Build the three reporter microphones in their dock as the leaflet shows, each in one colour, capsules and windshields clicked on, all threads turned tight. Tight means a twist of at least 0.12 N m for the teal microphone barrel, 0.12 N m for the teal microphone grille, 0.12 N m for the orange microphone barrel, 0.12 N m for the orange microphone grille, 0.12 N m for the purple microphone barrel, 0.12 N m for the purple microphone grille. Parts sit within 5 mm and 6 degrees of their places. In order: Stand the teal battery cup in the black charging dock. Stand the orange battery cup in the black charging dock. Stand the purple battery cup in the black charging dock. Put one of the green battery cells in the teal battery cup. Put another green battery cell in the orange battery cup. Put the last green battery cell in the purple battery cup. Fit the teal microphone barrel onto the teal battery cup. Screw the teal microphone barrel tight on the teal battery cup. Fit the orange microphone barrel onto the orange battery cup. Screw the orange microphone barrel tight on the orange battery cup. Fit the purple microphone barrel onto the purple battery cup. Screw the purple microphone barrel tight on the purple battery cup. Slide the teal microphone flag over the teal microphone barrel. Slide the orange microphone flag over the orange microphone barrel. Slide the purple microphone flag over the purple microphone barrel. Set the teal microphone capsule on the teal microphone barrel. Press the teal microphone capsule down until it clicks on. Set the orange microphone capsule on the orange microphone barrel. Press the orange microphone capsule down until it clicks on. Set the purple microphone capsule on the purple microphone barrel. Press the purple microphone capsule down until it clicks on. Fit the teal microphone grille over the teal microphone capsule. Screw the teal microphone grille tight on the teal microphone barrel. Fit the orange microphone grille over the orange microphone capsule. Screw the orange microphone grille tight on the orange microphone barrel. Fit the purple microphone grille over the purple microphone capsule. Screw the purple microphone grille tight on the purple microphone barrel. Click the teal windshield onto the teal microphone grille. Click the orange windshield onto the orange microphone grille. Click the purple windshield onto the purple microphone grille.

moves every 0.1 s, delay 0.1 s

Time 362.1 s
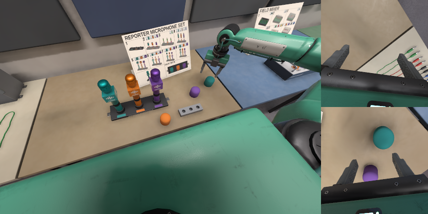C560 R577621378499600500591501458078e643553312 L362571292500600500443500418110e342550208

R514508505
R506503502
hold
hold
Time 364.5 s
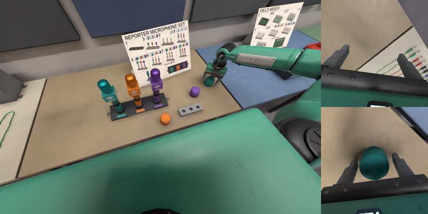C560 R583639380500600500590500457078e643556313 L362571292500600500443500418110e342550208

hold
hold
hold
hold
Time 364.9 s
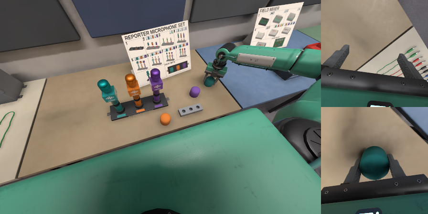C560 R583639380500600500590500457056e643556314 L362571292500600500443500418110e342550208

hold
R499490499
R496479498
R487470494
R476465490
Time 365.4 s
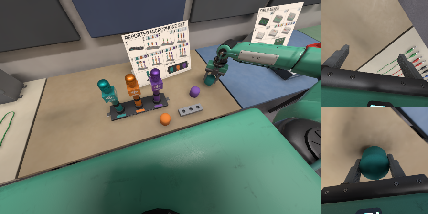C560 R579630378500600500590500457056e643555313 L362571292500600499443500418110e342550208

R467464487e492489510
R463466485
R461467485
R462468485
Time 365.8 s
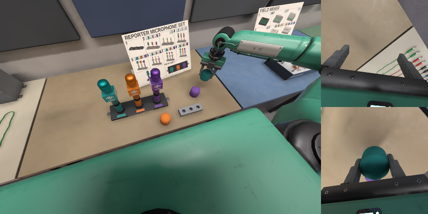C560 R565616373500600501590500457056e640550318 L362571292500600499443500418110e342550208

R462467484
R462467484
R461467485
R461467485e476481522
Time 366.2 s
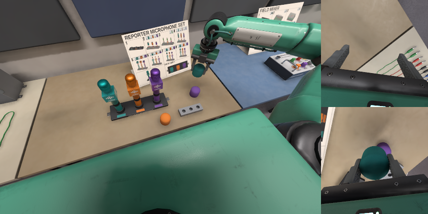C560 R548602366500600501590500457056e632545326 L362571292500600499443500418110e342550208

R462466485
R462467484
R462468484
R462467485
